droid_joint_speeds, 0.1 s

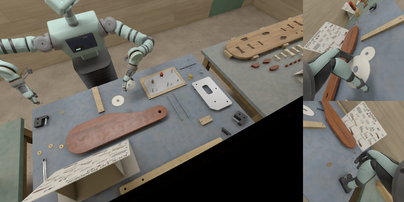R joints 48 109 -30 123 108 -61 47, 466 -343 153, 0 0 -100, 98 21 0, 25, tips 14 13 91, 14 65 91, 5 37 62. L joints 57 58 -26 104 106 -87 20, 546 185 98, 3 -5 -100, -62 79 -6, 81, tips 12 12 103, 18 -87 105, 4 -87 105. Torso joints 192. Base. Camera 1146 98 845, -48 20 -85, 42 91 -3

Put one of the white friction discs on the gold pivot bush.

[0.00, -0.01, 0.00, 0.00, -0.01, 0.00, 0.00, 0.69, 0.000, 0.000, 0.000, 0.000, 0.000, 0.000, 0.000, 0.000, 0.000, -0.43, 0.41, 0.42, -0.16, 0.35, -0.01, -0.48, 0.12, 0.000, 0.000, 0.000, 0.000, 0.000, 0.000, 0.000, 0.000, 0.000, 0.002, 0.000, 0.000, 0.00]
